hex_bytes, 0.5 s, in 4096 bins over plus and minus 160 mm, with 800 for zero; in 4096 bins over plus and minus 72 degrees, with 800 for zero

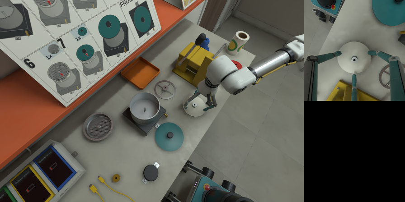R 272 691 338, 0 100 0, -80 0 61, 101, tips 0 -55 199, 50 29 200, -51 29 200. Camera 725, 4 89 45, 100 -5 0

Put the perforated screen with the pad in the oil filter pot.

807802813800800800AC380090380172C7858008D1787800
